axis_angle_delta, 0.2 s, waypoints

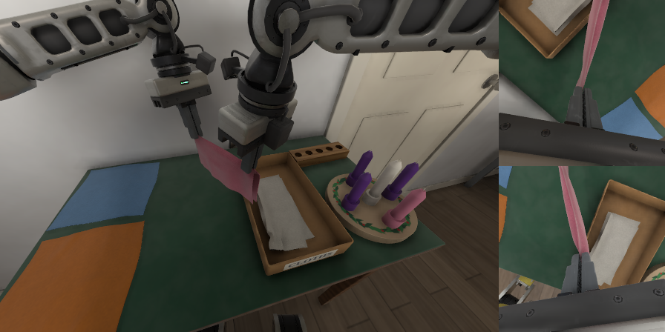R 356 1 908, 13 15 -98, 74 -67 0, 2. L 469 126 909, -13 -14 -98, -75 67 0, 2. Base. Head 0 41. Camera 124 0 1107, 75 0 -66, 0 -100 0

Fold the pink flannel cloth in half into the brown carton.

right position: -1.6 -1.2 0.0; rotation: 0.00 0.05 -1.00 7.5; gripper: 0.3
left position: 0.1 -2.9 0.0; rotation: 0.00 -0.03 -1.00 8.1; gripper: 0.1
base: 0.0 0.0 0.0
head: -0.2 0.0
